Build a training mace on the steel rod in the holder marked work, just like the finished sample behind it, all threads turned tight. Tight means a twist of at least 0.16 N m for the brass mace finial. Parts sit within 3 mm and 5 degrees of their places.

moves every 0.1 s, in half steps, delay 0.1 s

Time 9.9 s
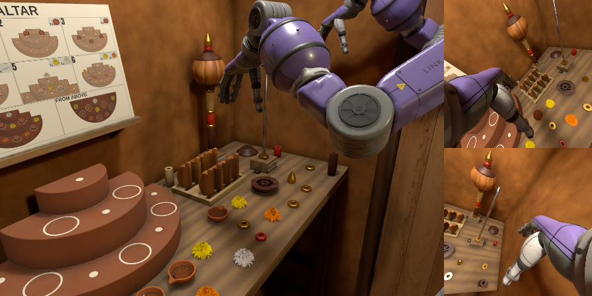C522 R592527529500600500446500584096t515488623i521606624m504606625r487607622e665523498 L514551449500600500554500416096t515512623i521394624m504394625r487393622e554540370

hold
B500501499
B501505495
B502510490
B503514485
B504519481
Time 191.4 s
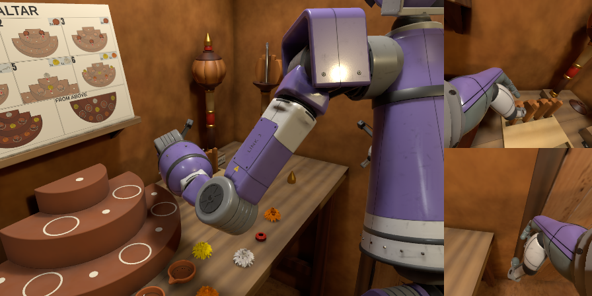C522 R629624510474591531577500564030t516516607i516578608m506543574r490540566e693568459 L469606493545564562581499441015t515474624i515433626m506457574r490460566e501584382

hold
L503514508500500503500t500498500i500501500
L506528517
L506532517
L506530514
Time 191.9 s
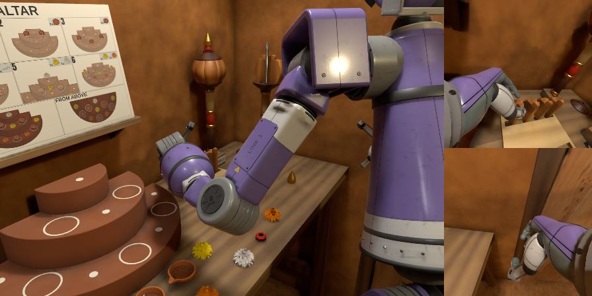C522 R629624510474591531577500564030t516516607i516578608m506543574r490540566e693568459 L470609494545565562581500441013t515473624i515433626m506457574r490460566e502585384

L504518507
hold
hold
Lt500498500i500504500
Lt500495500i500506500
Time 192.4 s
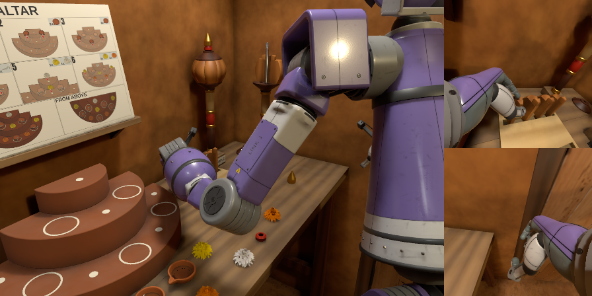C522 R629624510474591531577500564030t516516607i516578608m506543574r490540566e693568459 L470613496545565562581500441012t515472624i515434626m506457574r490460566e503587385

L500502500i500506500
Lt500496500i501507500
Lt500496500
Lt500498500
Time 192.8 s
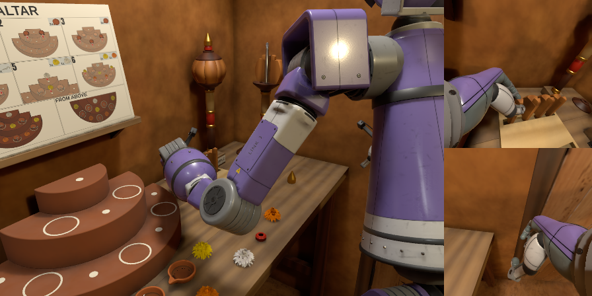C522 R629624510474591531577500564030t516516607i516578608m506543574r490540566e693568459 L470613496545565562581500441004t515468625i516441626m506457574r490460566e503587385

Lt501494498i501507497m500500499r500500499
Lt501488496i502513495m500500497r500500497
Lt502483494i503517493
Li503516494m500500497r500500497
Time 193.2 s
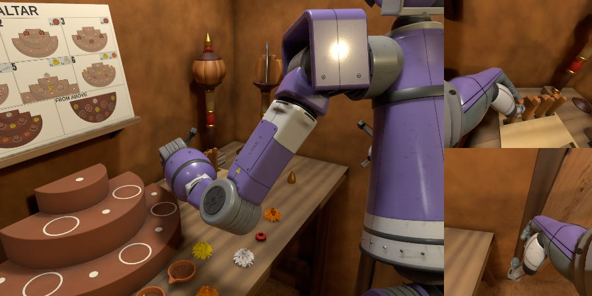C522 R629624510474591531577500564030t516516607i516578608m506543574r490540566e693568459 L470613496545565562581500441002t515467624i516443625m506457573r490460564e503587385

Lm500500497r500500497
Lm500500497
Lm500500497r500500497
L500496500
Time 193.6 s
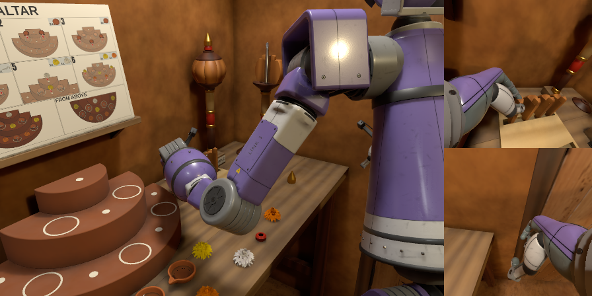C522 R629624510474591531577500564030t516516607i516578608m506543574r490540566e693568459 L470613496545565562581500441001t515466624i517443626m506457569r490460561e503587385

L500480500m500500497r500499497
L500460500
L500438500m500500497r500499498
L500420500
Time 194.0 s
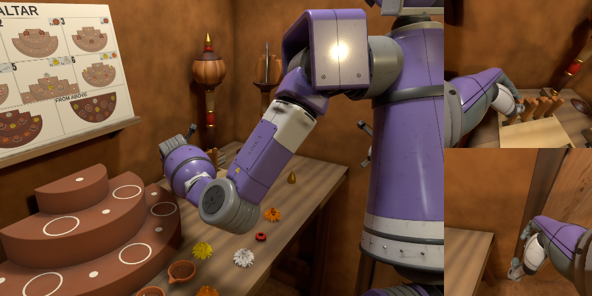C522 R629624510474591531577500564030t516516607i516578608m506543574r490540566e693568459 L470609496545565562581500441001t515466624i517443626m506457566r490459558e502586385

L501414501m500499498r500499498
L503410506
L506414514
L509420525501500499500
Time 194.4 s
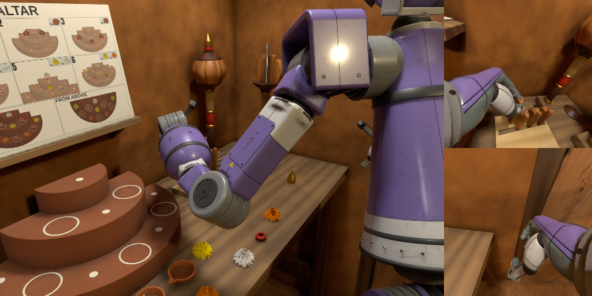C522 R629624510474591531577500564030t516516607i516578608m506543574r490540566e693568459 L471589497544565562581500442002t515466624i517443626m506456564r490458556e496581387

L520428546501502496500
L530434564501502496500
L538432571501500496500
L543424568503500494500
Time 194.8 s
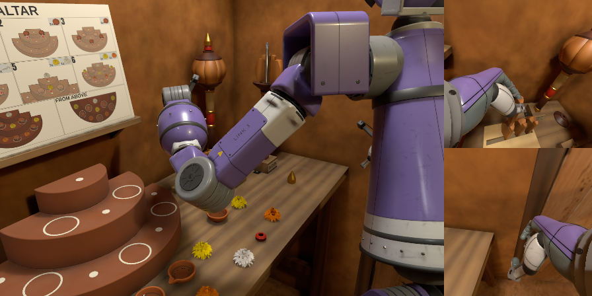C522 R629624510474591531577500563030t516516607i516578608m506543574r490540566e693568459 L476574507546563562581499441002t515466624i517443626m506456564r490458556e488577399

L547412561503500494500
L548410548501500496500
L552406538501500496500t503485495m500499499r500499500
L553402528
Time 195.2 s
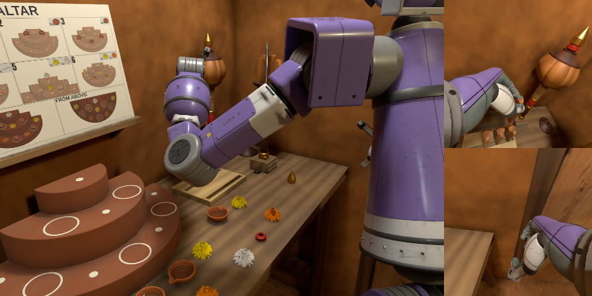C522 R629624510474591531577500563030t516516607i516578608m506543574r490540566e693568459 L486556519549561563581496441002t515466624i517443626m506455564r490458556e481568414

L554400518
L555402508
L552408500499500499500
L548422496
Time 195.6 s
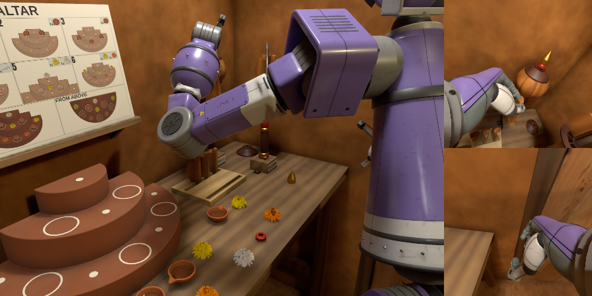C522 R629624510474591531577500563030t516516607i516578608m506543574r490540566e693568459 L496537523549560563581496441003t516466624i517443626m506455563r490457556e478559424

L546442513
L551460534
L554480559500502497500
L559490577503502494500
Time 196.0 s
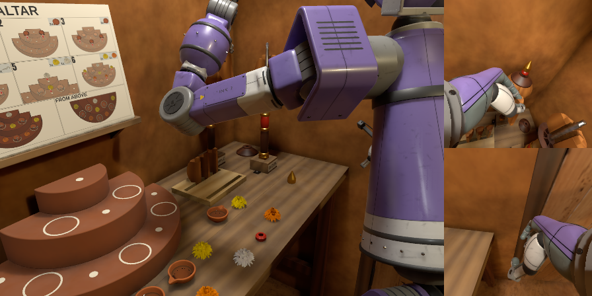C522 R629624510474591531577500563030t516516607i516578608m506543574r490540566e693568459 L507525525549561562581495442003t516466624i517443626m506455563r490457556e479551437

L559496586503500494500
L559500583
L559504566501500496500
L555510543
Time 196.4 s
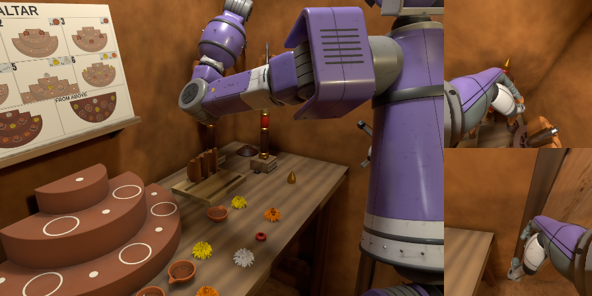C522 R629624510474591531577500563030t516516607i516578608m506543574r490540566e693568459 L519523542551559562580492441003t516466624i517443626m506455563r490457556e489550454

L549514521
L540516504
L524512498
hold
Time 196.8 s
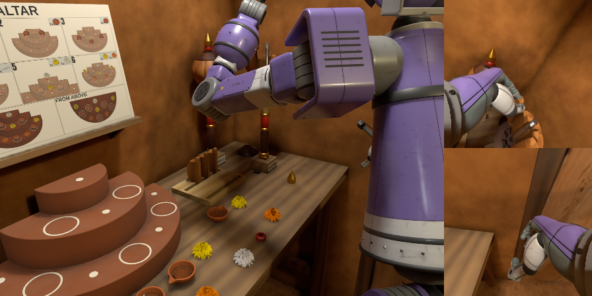C522 R629624510474591531577500563030t516516607i516578608m506543574r490540566e693568459 L530526547552558562580491441003t516466624i517443626m506455563r490457556e496552460

L501500499501500499500
hold
hold
hold
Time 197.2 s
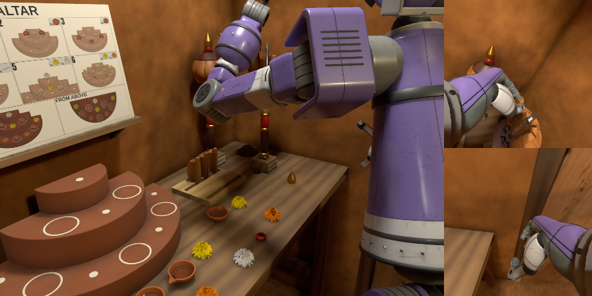C522 R629624510474591531577500564030t516516607i516578608m506543574r490540566e693568459 L531526547552557563580491441003t516466624i517443626m506455563r490457556e496552460

L501504499498490496500
L503506494497480492500t503484495
L505508491497478492500
L504508493497480492500
